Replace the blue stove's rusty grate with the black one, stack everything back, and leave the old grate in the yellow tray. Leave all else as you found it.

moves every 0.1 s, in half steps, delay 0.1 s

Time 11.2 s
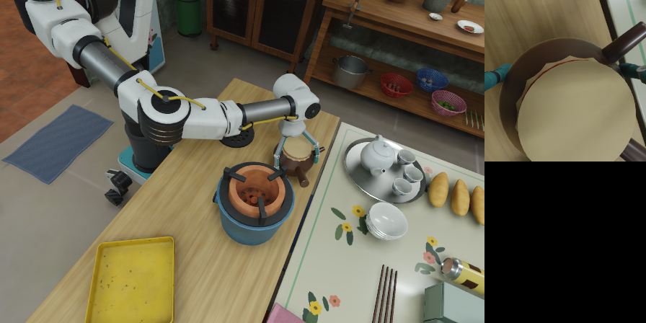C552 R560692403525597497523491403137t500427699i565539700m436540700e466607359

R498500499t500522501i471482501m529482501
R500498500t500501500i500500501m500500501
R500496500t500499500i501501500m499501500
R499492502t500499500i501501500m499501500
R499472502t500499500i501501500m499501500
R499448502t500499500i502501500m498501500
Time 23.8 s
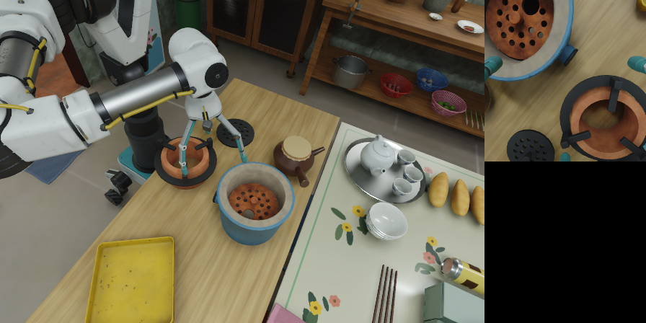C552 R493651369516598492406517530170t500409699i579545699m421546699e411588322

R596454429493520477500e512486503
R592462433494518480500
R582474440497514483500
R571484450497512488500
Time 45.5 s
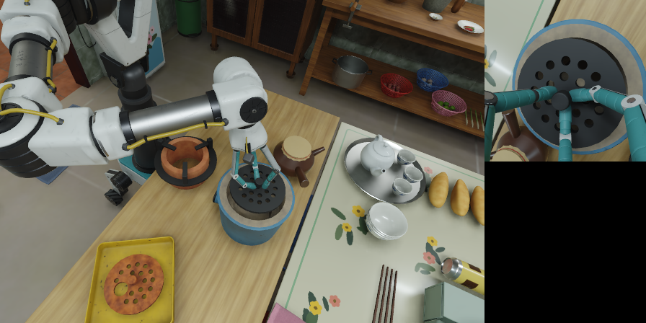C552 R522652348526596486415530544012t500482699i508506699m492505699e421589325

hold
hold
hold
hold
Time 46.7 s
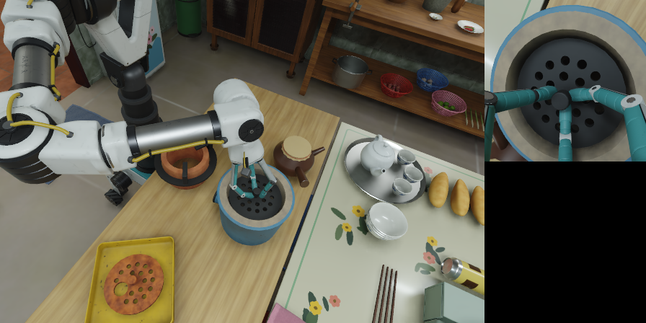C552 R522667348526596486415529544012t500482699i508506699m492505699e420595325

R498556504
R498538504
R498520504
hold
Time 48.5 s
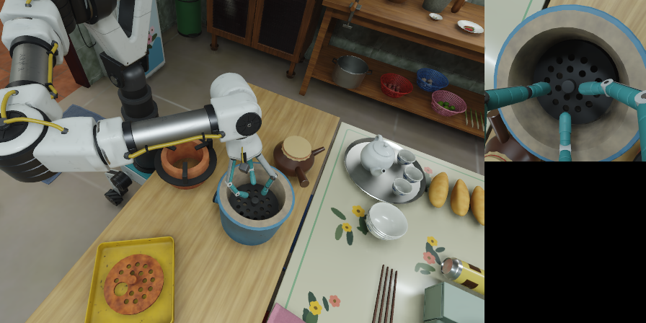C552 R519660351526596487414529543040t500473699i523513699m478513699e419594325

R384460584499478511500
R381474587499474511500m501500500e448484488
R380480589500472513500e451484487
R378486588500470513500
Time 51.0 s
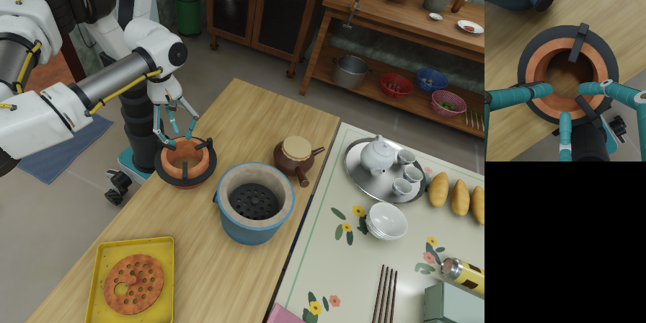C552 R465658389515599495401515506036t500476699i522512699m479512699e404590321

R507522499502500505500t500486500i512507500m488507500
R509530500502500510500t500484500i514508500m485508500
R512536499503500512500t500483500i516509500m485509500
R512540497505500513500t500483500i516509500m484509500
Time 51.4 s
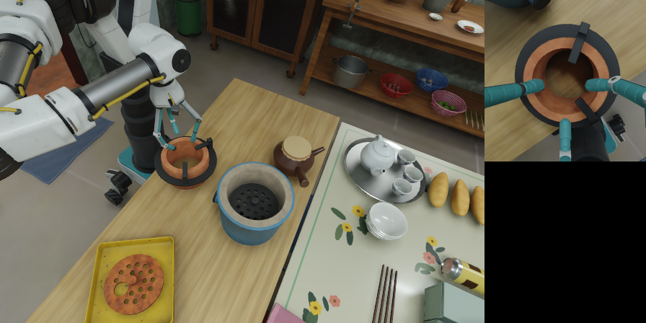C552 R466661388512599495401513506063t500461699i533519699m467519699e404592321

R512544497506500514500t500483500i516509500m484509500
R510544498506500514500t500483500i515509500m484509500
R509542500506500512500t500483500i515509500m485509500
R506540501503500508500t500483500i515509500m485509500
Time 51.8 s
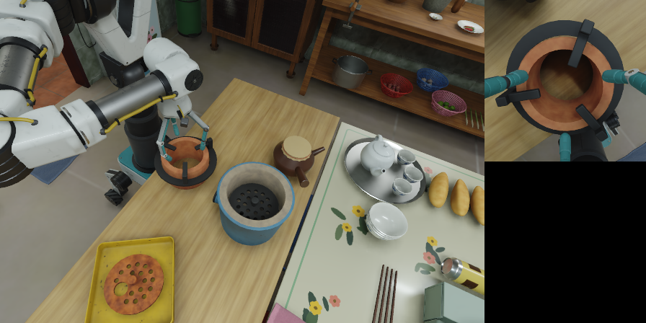C552 R467668388504600499400504506108t500439699i553530700m447530700e407596322

R504534502t500483500i515509500m485509500
R499530502t500483500i515509500m485509500
R499526502t500487500i512507500m488507500
R499522502
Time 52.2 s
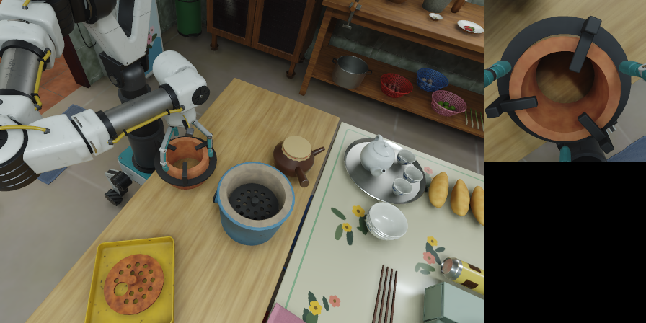C552 R468675388500600500400500506154t500416700i572542700m428542700e408599323

R501518503i502501500m498501500
R501514503
R500508504
hold
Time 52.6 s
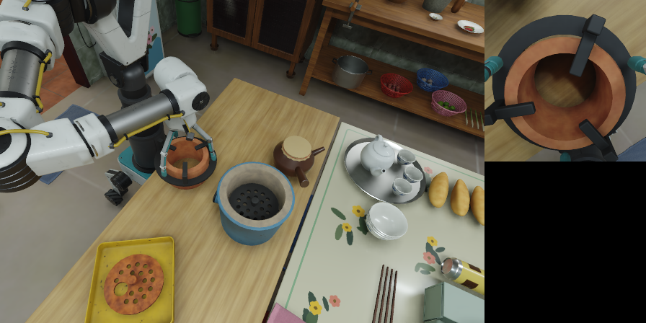C552 R468678388501600500400501506169t500409700i579546700m421546700e408601323

hold
hold
Rt500503500i498499500m502499500
Rt500508500i493496500m507496500
Rt500512500i490494500m510494500
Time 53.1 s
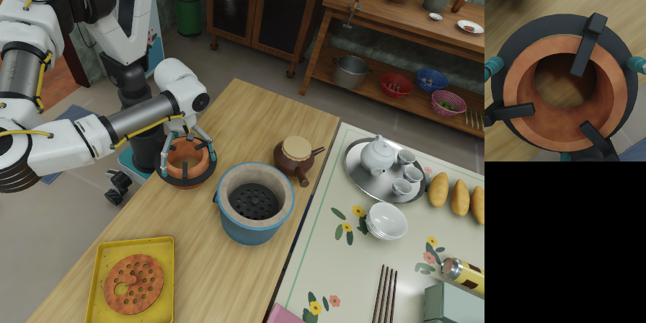C552 R468679388501600500400501506165t500411700i577545700m423545700e408601323

Rt500512500i491494500m509494500
Rt500511500i491494500m509495500
Rt500501500i499500500m501500500
Rt500516502i480488503m521488503
Rt500533502i458476501m542475501
R499494502t500547500i442466496m558466496
R499474502
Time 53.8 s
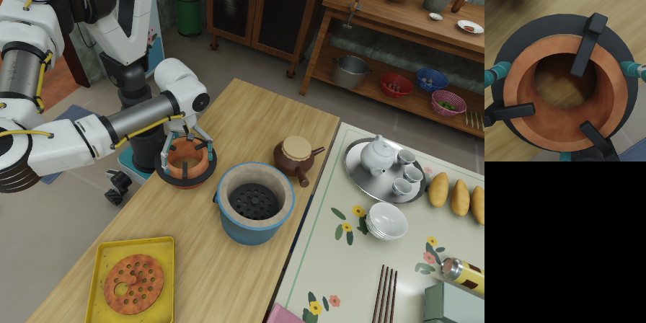C552 R468679388501600500400501506143t500422699i568539700m433539700e408601323

R499446502e495472496
R503404499e500452496
R510370498e504438495
R520342490e505434494
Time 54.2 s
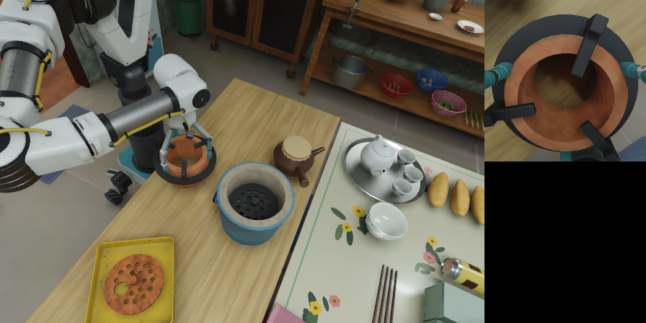C552 R468674387500600500400500506142t500424699i567540700m433539700e408598323

R534340481e509434495
R549346468e517436502
R563360457e521444503
R579378447e528450507
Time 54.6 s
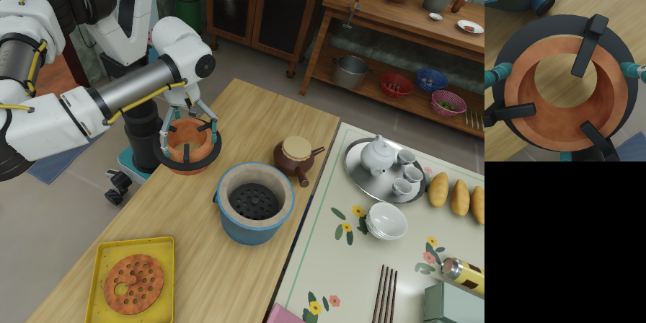C552 R473651384501600500400501506142t500424699i567540700m433540700e411588322

R590394437e533456509
R600414430e540468510
R607430425e545474513
R611448420e549476517
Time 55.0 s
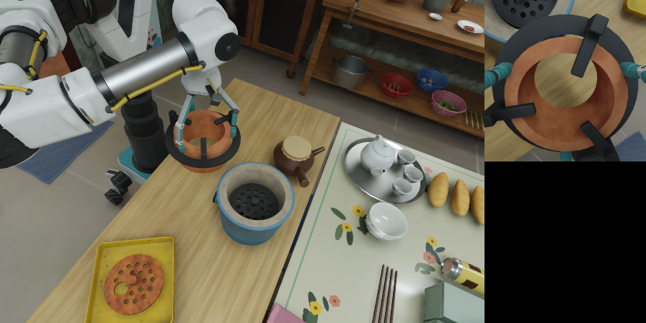C552 R487634374500600500400500506142t500424699i567540700m433540700e417581324

R615460418e557482521
R614474419e558484523
R608490423e561492525
R597502431e555496524
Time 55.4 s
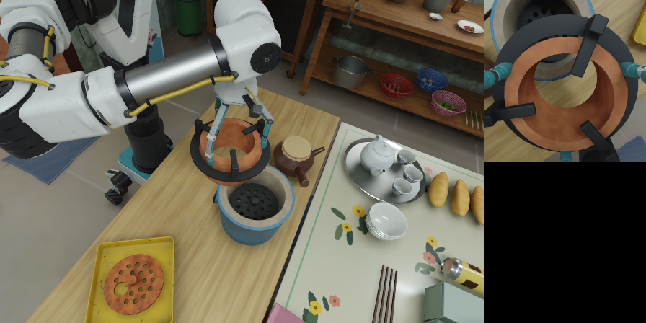C552 R505628361500600501400500506142t500424699i567540700m433540700e426578327

R580510443e545498522
R557516461
R536518475
R519512489
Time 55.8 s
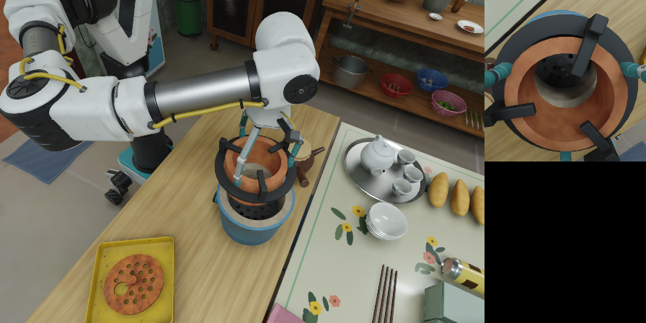C552 R520631350500600501400500506142t500424699i567540700m433539700e435578331

hold
hold
hold
hold
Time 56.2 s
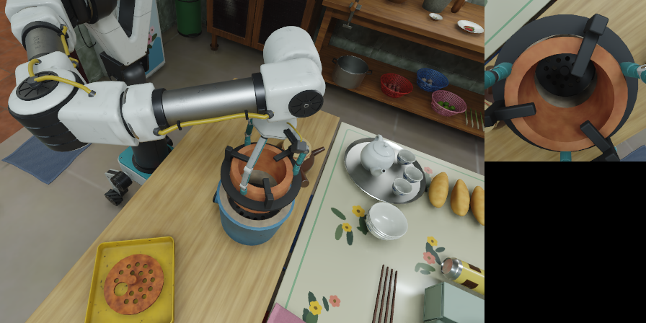C552 R522634348500600500400500506142t500424699i567540700m433540700e436579331

hold
hold
hold
R497484507
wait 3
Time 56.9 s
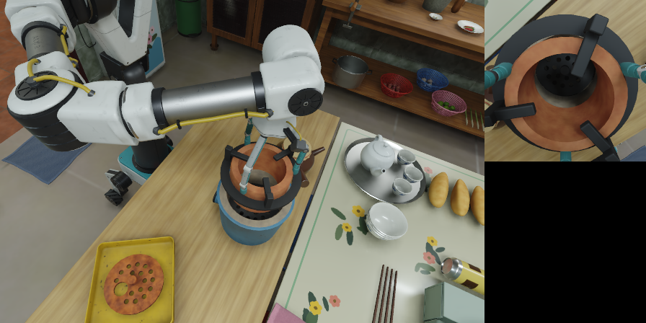C552 R522634348501600500400500506142t500424699i567540700m433540700e436579331

hold
R498502504
R501518503
R501534503
R501544503
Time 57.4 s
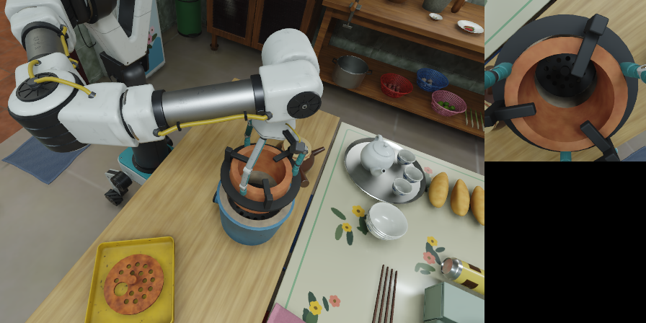C552 R522637348501600500400501506142t500424699i567540700m433540700e436579331

R498556504
R497566505
R497570505
R498562504
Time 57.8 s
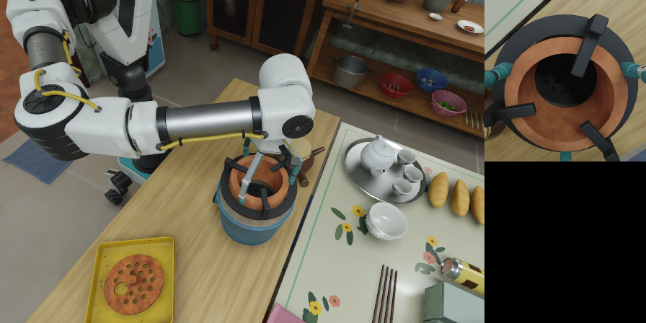C552 R523648348500600500400500506142t500424699i567540700m433540700e435584331

R498546504
R498530504
R498514504
R498500504
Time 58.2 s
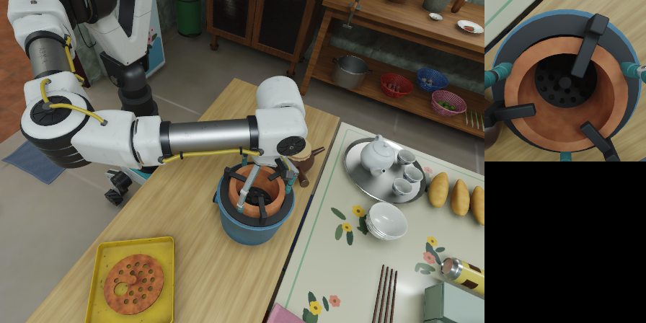C552 R523657348501600500400501506142t500424699i567540700m433540700e435589331

hold
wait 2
R498500504t500523502i471483502m529483502
Rt500501500i499500500m499500500
R498498504t500499500i501500500
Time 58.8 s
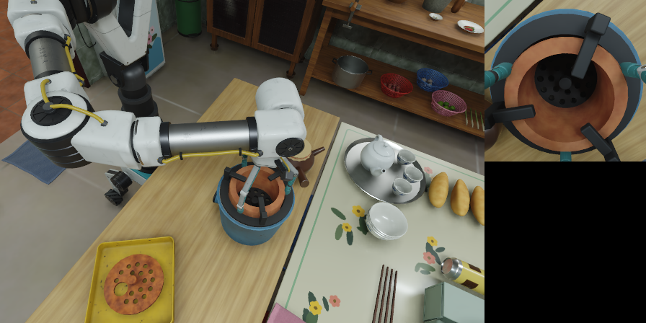C552 R523658348501600500400501506142t500424699i567540700m433540700e435590331

R498492504t500498500i501501500m499501500
R498474504t500499500i501500500m499501500
R500450504t500498500i501501500m498501500
R505430513498490499500t500490500i508504500m493504500
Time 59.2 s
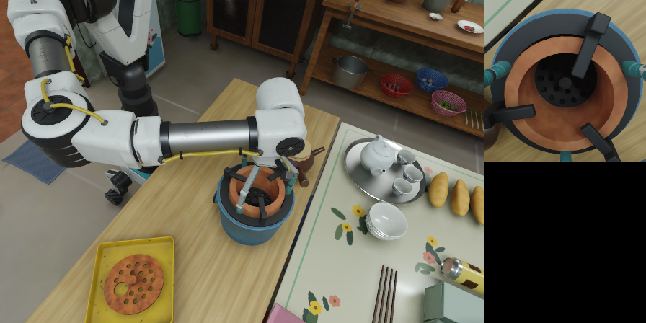C552 R523657348500600500400500506148t500420699i570541700m431541700e435589331

R511424528497478496500t500487500i511506500m490505500
R520438545496466494500t500491501i507503500m493503500
R530458557496458494500
R532480562495454493500t500501500
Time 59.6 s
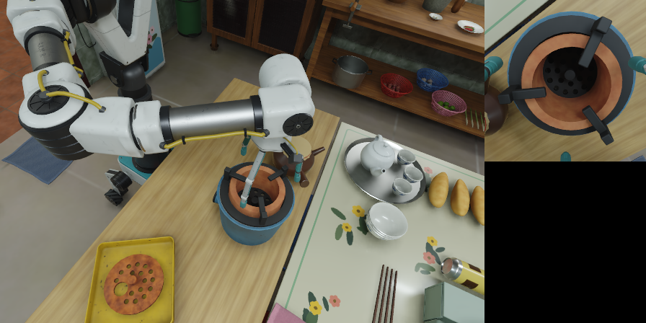C552 R524646351502600499400502497171t500408699i580547699m421546700e437585331

R535492561495452493500t500501500
R531498559494450490500
R529500556494450490500
R527504555494450490500
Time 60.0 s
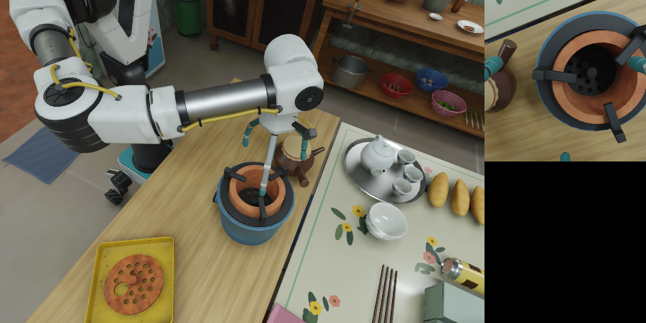C552 R530644360507600497404506471169t500409700i579546700m421546700e442584334

R526506552493452492500
R525508550493452492500
R526508548493452492500
R524508547493452492500
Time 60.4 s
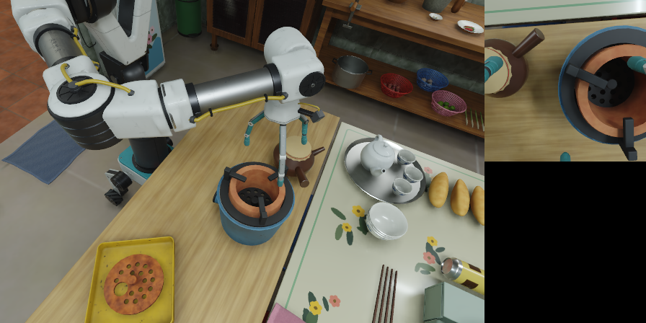C552 R535645369512599496416508446169t500409700i579546700m421546700e445584337

R524508547493452492500
R524510547491452491500
R522512546491452491500
R522512546490452493500
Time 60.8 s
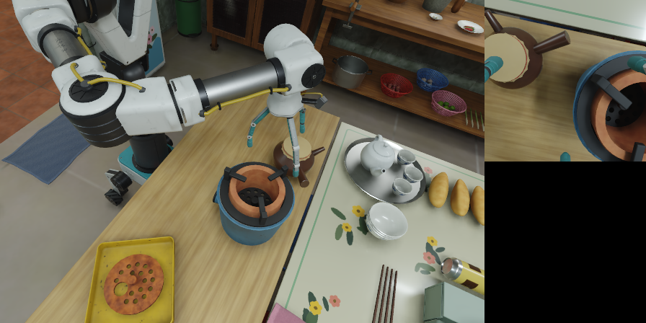C552 R540647376518598496435509425169t500409700i579546700m421546700e448585339

R522512546488452492500
R524514547488452492500
R524514547488452492500
R524516547488452492500
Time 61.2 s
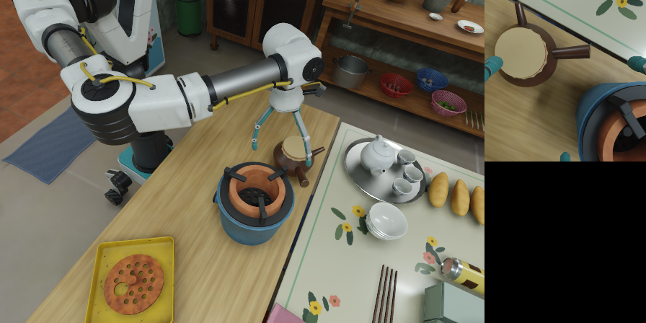C552 R544650383523597495458506410169t500409700i579546700m421546700e451586341

R526518548488452492500
R527520551486452491500
R528522553486452491500
R528524553486454491500
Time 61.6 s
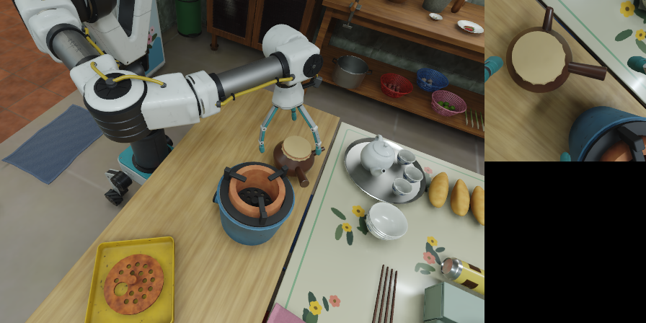C552 R548653390528596496484501401169t500409700i579546700m421546700e454587344

R528528553486456491500
R527530551488462492500
R523532544490468493500
R518530535491474496500
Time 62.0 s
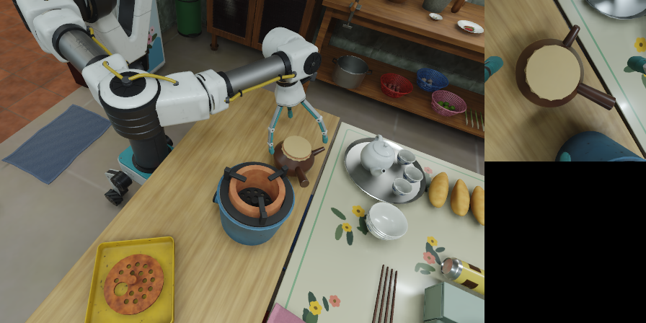C552 R553657398533594496509493401169t500409700i579546700m421546700e458589347

R513528524493482497500
R506518514496488498500
hold
R498502504
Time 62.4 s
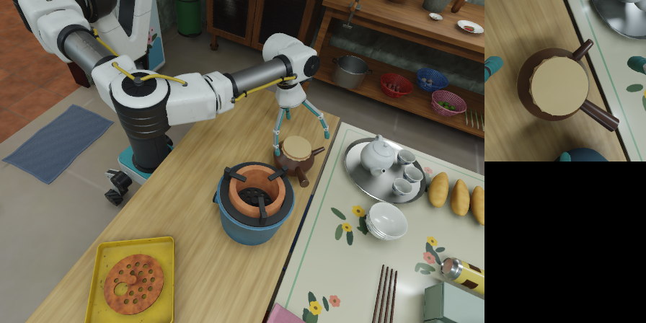C552 R556662403536593497520489403169t500409700i579546700m421546700e461591350

hold
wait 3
R501498503
R502500501
hold
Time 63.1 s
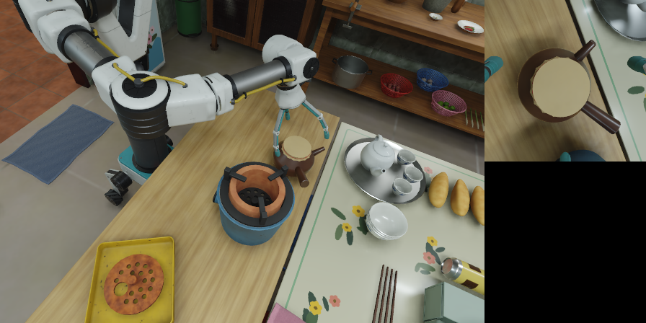C552 R556663403536593497521489403169t500409700i579546700m421546700e461592350

hold
hold
R499498502
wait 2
R505514503499500502500t500495500i505503500m496502500
R513534502501498507500
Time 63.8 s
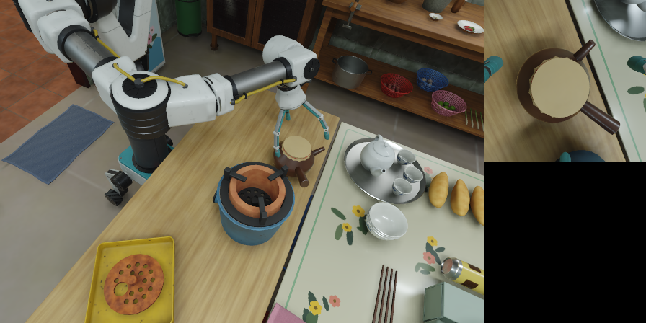C552 R557663403536593497521489403169t500409700i579546700m421546700e461592350

R521564501500498513500t500496500
R527582500501496521500
R521594501
R513594502
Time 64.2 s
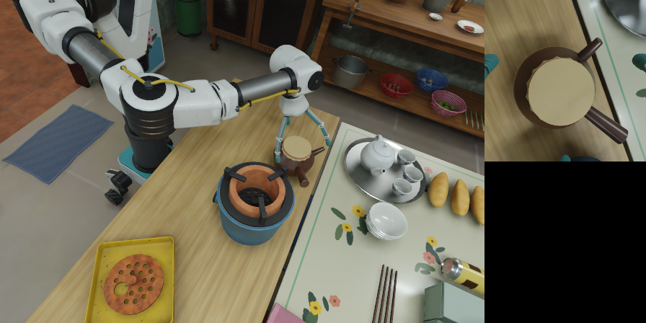C552 R559671402530595498523491403175t500404700i584549700m417548700e464596354

R504584502
R499572502499500502500
R499556502
R499542502
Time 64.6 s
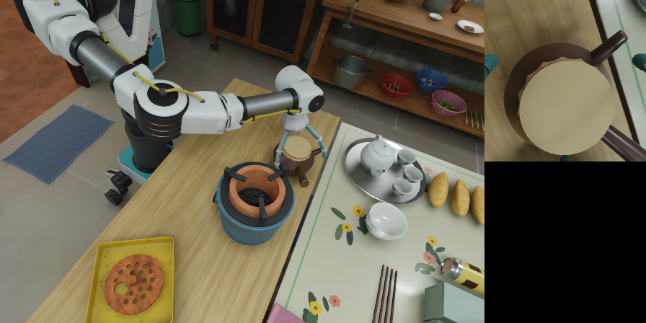C552 R560686402526597498524492403175t500404700i584549700m417548700e466603358

R499524502
R498512504
hold
hold
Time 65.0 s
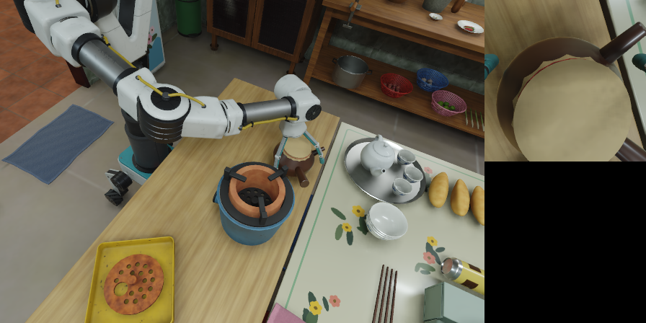C552 R560692402525597498524492403175t500404700i584549700m417548700e466606359

hold
Rt500503500i497498500m502499500
Rt500508500i492495500m507496500
Rt500512500i490494500m510494500
Rt500511500i490494500m510494500
Rt500511500i490495500m510495500
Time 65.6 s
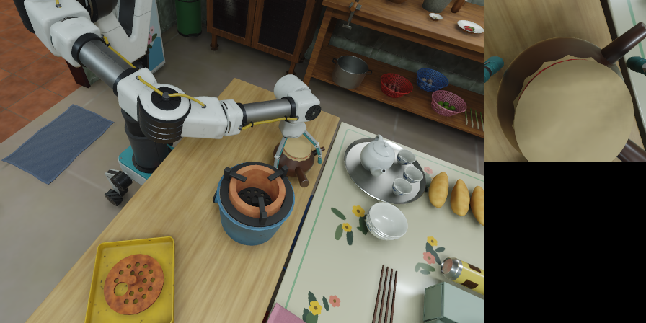C552 R560692402525597498524492403163t500412700i576544700m424544700e466606359

Rt500511500i490495500m510495500
Rt500511500i491495500m509495500
Rt500499500i501500500m499500500
Rt500515502i481488502m520488502
Rt500532501i459476500m541476500
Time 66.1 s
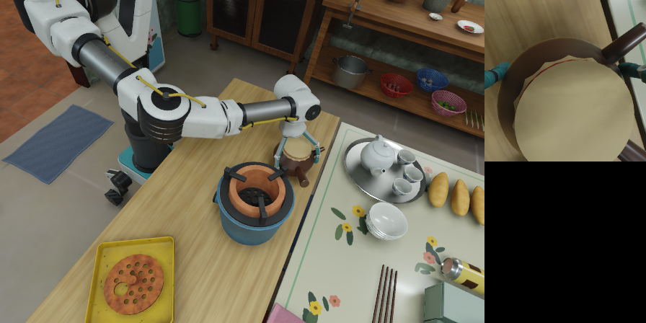C552 R560692402525597498524492403141t500423700i566539700m434539700e466606359

R499492502t500547498i443466494m558466494
R499472502
R500444500500502500500t500544499i444465494
R500406500501508498500m557464494
R496370500501516498500i444464494
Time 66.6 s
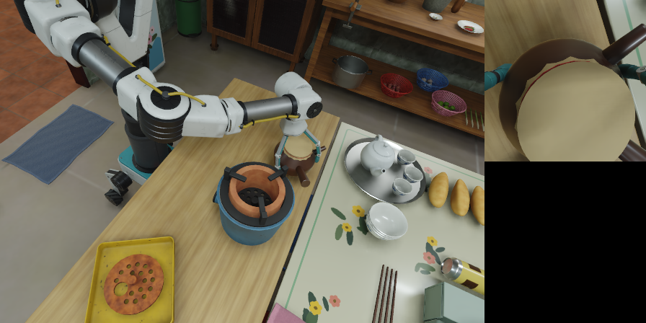C552 R560688402525597498524492403137t500426699i564539700m435539700e466604359

R490352493500522500500
R485346486500528500500
R477350478500532500500
R473352469500536500500
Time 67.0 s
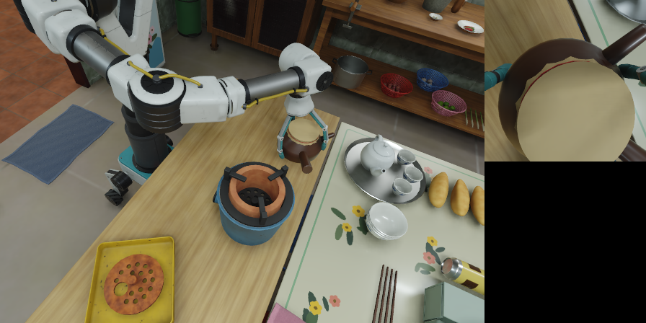C552 R559666400525597495512492401137t500426699i564539700m435539700e466594356

R465358457499538502500
R458366444499540502500
R448380433499542502500
R439392420500542500500
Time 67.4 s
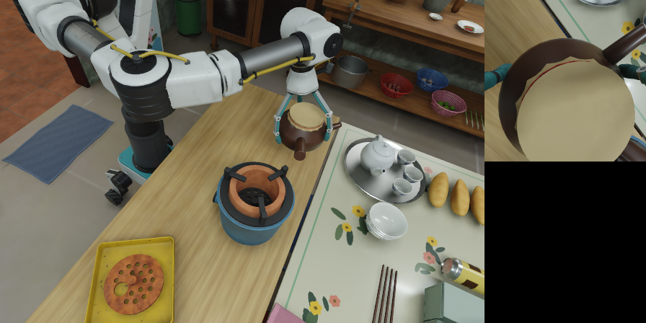C552 R554644392523597490490492401137t500426699i564539700m435539700e463582352

R431410407500542500500
R427426398500542500500
R421446391499540502500
R420462389499538502500
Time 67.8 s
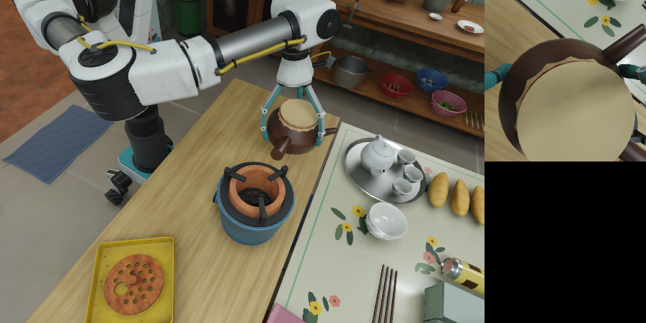C552 R543631377521597485467493406137t500426699i564539700m435539700e453574343

R420482390497534501500
R422498394497530501500
R431514407497524501500
R442522423500520500500
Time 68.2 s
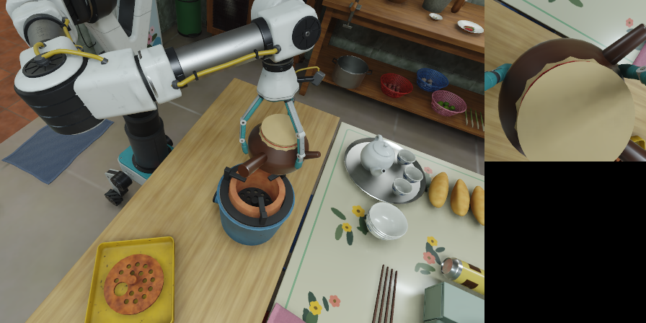C552 R530629358518597481450492414137t500426699i564539700m435539700e440573334

R459528447500514500500
R474526466500510500500
R485518484
hold
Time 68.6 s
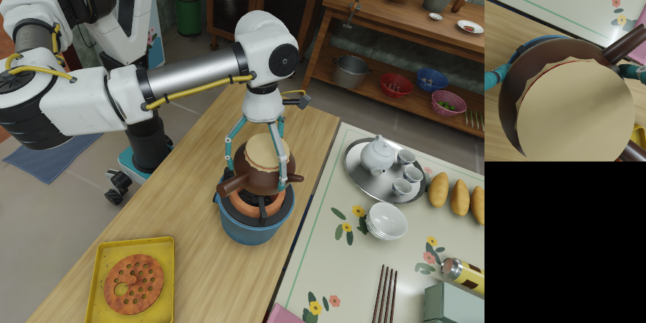C552 R523634348516597480443493418137t500426699i564539700m435539700e431576329

hold
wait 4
R499492506
hold
hold
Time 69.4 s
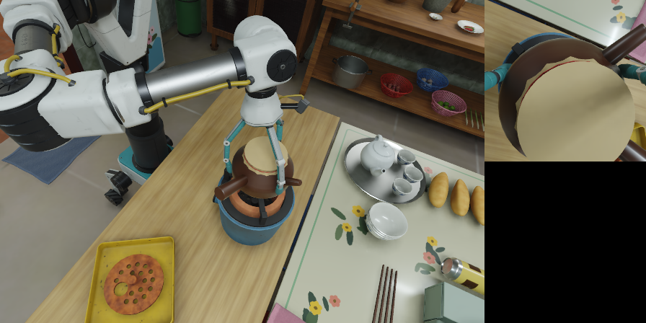C552 R523635348516597480443492418137t500426699i564539700m435539700e430577329

hold
R498492504
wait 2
R498508504
R498524504e495506497
R498534504e499516497
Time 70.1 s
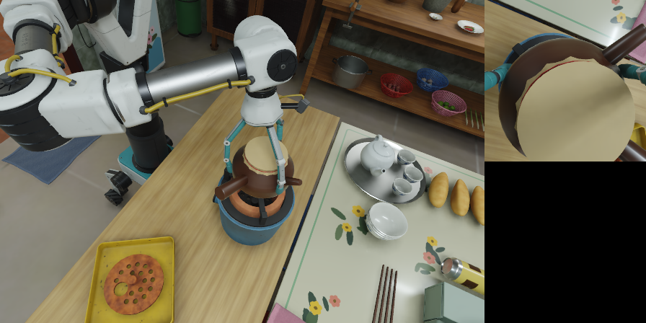C552 R523636348516597480443492418137t500426699i564539700m435539700e430577329

R498534504i445463494m557465494e499516497
R498526504e499518497
R498520504e495510497
R497510505
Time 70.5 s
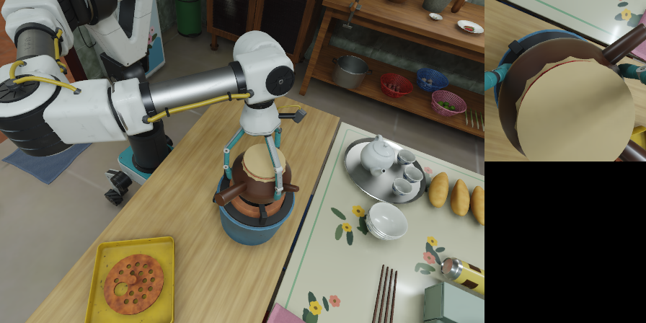C552 R523642348516597480443492418137t500426699i565539700m435539700e430579328

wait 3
R499498502t500533501i458473499m543473499
R499496502t500511501i486491502m514491502
Rt500499500i501500500m499500500
R499490502t500499500i501501500m499501500
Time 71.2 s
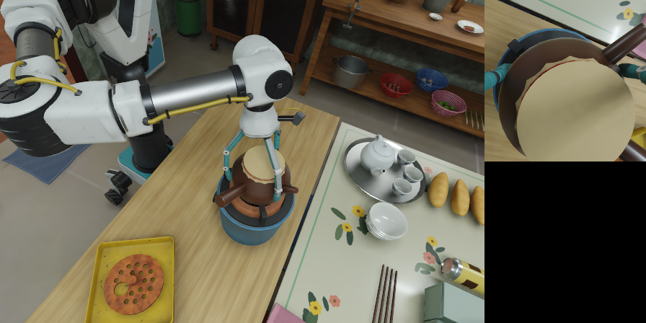C552 R523644348516597480443492418139t500425699i566539700m435540700e430579328

R498474504t500499500i501501500m499501500
R498452504t500499500i501501500m499501500
R496426503t500494500i505502500m495502500
R496406503t500488501i510505500m489505500
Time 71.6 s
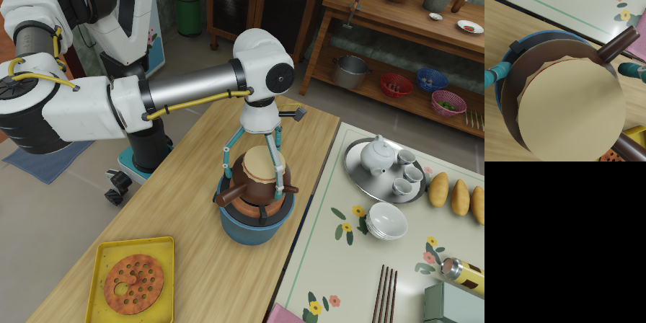C552 R523639348516597480443492418145t500422699i567541700m432542700e430578328

R494388508498500499500t500483501i514507500m484507500
R490378517t500487500i511506500m489505500
R480376533495500497500i506503500
R470380543493500497500t500499500
